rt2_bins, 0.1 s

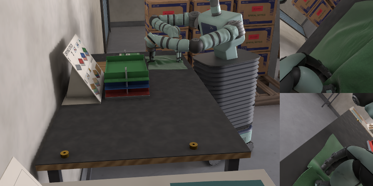R 396 9 832, 0 1 -100, 33 94 1, 20, tips 12 24 103, 18 57 105, 3 57 105. L 561 -56 831, 0 -1 -100, 33 94 -1, 11, tips 13 -30 103, 18 -52 104, 3 -54 104. Base. Camera 1392 1750 1444, -35 -85 -39, -92 39 -3

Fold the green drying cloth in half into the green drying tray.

0 128 128 128 128 128 128 212 128 130 128 128 126 128 128 127 128 128 128 128 128 128 128 166 128 129 128 128 128 128 128 128 128 128 128 128
